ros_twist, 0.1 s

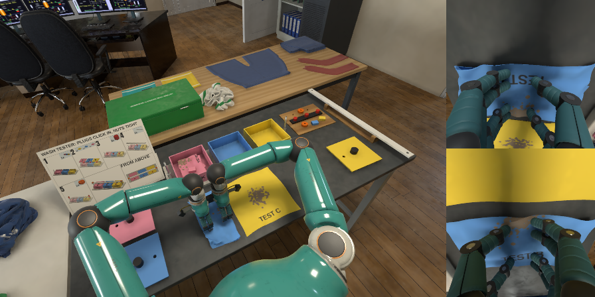R 436 -59 19, -4 2 -100, -100 -1 4, 33, tips 0 -26 145, 12 24 147, -12 25 147. L 436 20 20, -3 -2 -100, 100 1 -3, 33, tips 0 26 146, 12 -24 147, -12 -25 147. Base. Camera -13 68 850, 66 -24 -71, -42 -90 -9

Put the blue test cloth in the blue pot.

right_twist: {linear: {x: 0.000, y: 0.000, z: 0.000}, angular: {x: 0.00, y: 0.00, z: 0.00}}
right_gripper: {position: 0.033}
right_thumb: {thumb_x: 0.000, thumb_y: 0.000, thumb_z: 0.000}
right_index: {index_x: 0.000, index_y: 0.000, index_z: 0.000}
right_middle: {middle_x: 0.000, middle_y: 0.000, middle_z: 0.000}
left_twist: {linear: {x: 0.000, y: 0.000, z: 0.000}, angular: {x: 0.00, y: 0.00, z: 0.00}}
left_gripper: {position: 0.033}
left_thumb: {thumb_x: 0.000, thumb_y: 0.000, thumb_z: 0.000}
left_index: {index_x: 0.000, index_y: 0.000, index_z: 0.000}
left_middle: {middle_x: 0.000, middle_y: 0.000, middle_z: 0.000}
cmd_vel: {linear: {x: 0.000, y: 0.000}, angular: {z: 0.00}}
